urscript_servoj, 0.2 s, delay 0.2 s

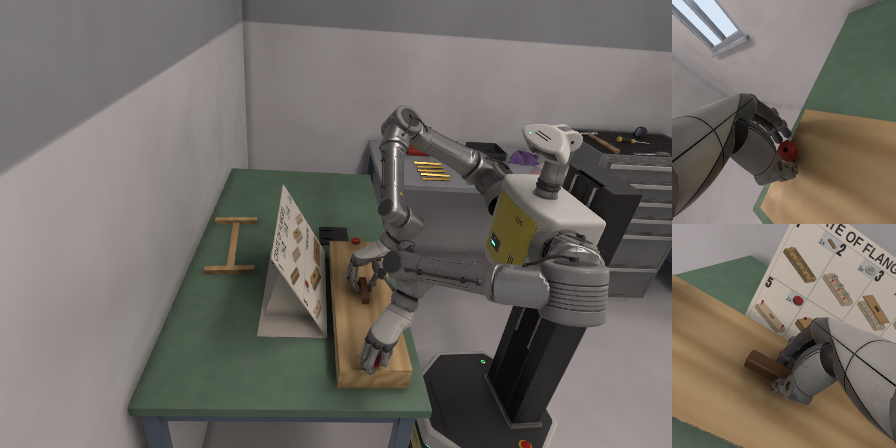R joints 116 31 -105 103 -109 58 -69, 568 68 82, 1 14 -99, 100 -5 1, 16, tips 16 33 134, 25 65 135, 7 66 135, -11 66 130. L joints 104 75 -107 111 -111 77 -71, 581 341 89, 0 -2 -100, -66 -75 1, 39, tips 14 -23 134, 26 -79 136, 7 -78 135, -11 -44 71. Torso joints 607. Base. Camera 799 1021 866, -12 -85 -51, -99 10 7
servoj([2.0193, 0.5443, -1.8249, 1.7956, -1.9073, 1.0129, -1.1988]) # right
rq_move(216) # right
set_thumb([0.016, 0.033, 0.134]) # right
set_index([0.025, 0.065, 0.135]) # right
set_middle([0.007, 0.066, 0.135]) # right
set_ring([-0.011, 0.066, 0.130]) # right
servoj([1.8224, 1.3169, -1.8662, 1.9448, -1.9317, 1.3518, -1.2460]) # left
rq_move(160) # left
set_thumb([0.014, -0.023, 0.134]) # left
set_index([0.026, -0.079, 0.136]) # left
set_middle([0.007, -0.078, 0.135]) # left
set_ring([-0.011, -0.044, 0.071]) # left
set_torso([0.607])
set_base([0.000, 0.000, 0.0000])

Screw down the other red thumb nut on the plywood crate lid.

servoj([2.0119, 0.5342, -1.8283, 1.7939, -1.9140, 1.0128, -1.1902]) # right
rq_move(253) # right
set_thumb([0.010, 0.068, 0.119]) # right
set_index([0.022, 0.045, 0.127]) # right
set_middle([0.006, 0.055, 0.131]) # right
set_ring([-0.011, 0.059, 0.128]) # right
servoj([1.8055, 1.1011, -1.9034, 1.6432, -1.5967, 1.6900, -0.6460]) # left
set_thumb([0.014, -0.024, 0.134]) # left
set_index([0.025, -0.079, 0.136]) # left
set_torso([0.608])
set_base([0.000, 0.000, 0.0001])
